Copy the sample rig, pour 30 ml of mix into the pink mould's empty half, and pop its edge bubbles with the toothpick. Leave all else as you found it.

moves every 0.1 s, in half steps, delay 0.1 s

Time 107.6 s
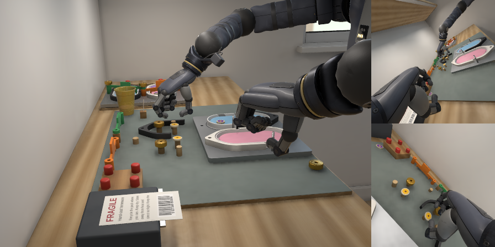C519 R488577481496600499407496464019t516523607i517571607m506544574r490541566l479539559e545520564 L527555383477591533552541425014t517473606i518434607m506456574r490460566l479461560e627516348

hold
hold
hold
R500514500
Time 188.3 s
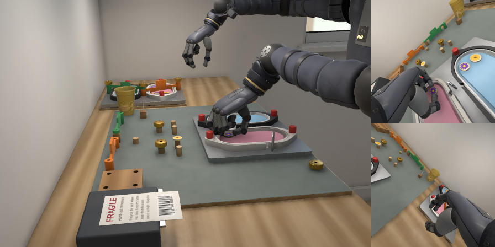C519 R508555566500600500407500464034t515522624i524571626m506571625r490540566l478539560e597507620 L523583458499600500600501502010t517471607i518437608m506456567r490458559l479460554e575535381

Lt500502500
Li500496501
Lt500499500
L500498500i499496502
L499476498i499496502
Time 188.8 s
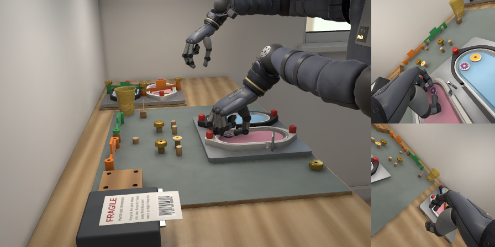C519 R508555566500600500407500464034t515522624i524571626m506571625r490540566l478539560e597507620 L523583458500600500600500502013t517474607i519436607m506456567r490458559l479460554e575535381

L496450498500500500500t499503500i498491502m500500501r500500501l500500501
L482440497498502501500i499495500m500500504r500502503l500500502e486464499
L463448497498506501500t500503499i500498499m500500505r500501505l500500503
L435468495501512502500i500501499m500500505r500501505l500500503
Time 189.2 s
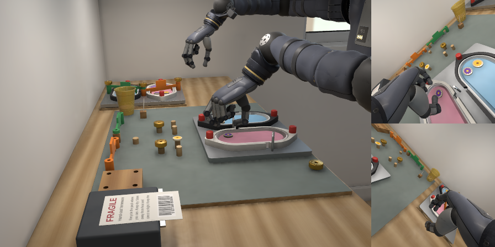C519 R508555566500600500407500464034t515522624i524571626m506571625r490540566l478539560e597507620 L521575458499600500600501502019t517476607i517428609m506457568r490459560l478460555e573531381

L414490492501514502500r500500502
L403498489501516504500m500500502r500500502l500500502
L403502492501516504500e481488521
L420508493501512504500m500500501
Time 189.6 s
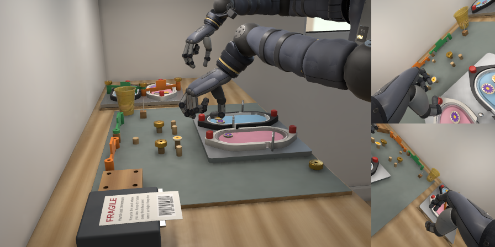C519 R508555566500600500407500464034t515522624i524571626m506571625r490540566l478539560e597507620 L505571456498600500600502492019t517477606i517429608m506457573r490460565l478460558e570528383

L442518494501510504500l501501501
L468534496500506503500
L487540498
L499526498
